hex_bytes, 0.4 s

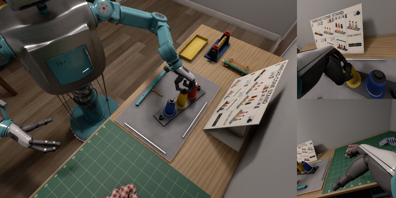R -363 651 270, 76 50 42, 49 0 -87, 96, tips 15 -12 123, 21 106 124, 4 106 125. L 186 731 520, -5 91 -41, -100 -2 9, 5, tips 18 -33 106, 18 -60 107, 6 -45 62. Base. Camera 860, 1 84 55, 100 -1 0

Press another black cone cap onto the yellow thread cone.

80080080080080080000080080080080080080080080080083480077B800800800FFF80F7B37C880F83E7C7800800800800800800
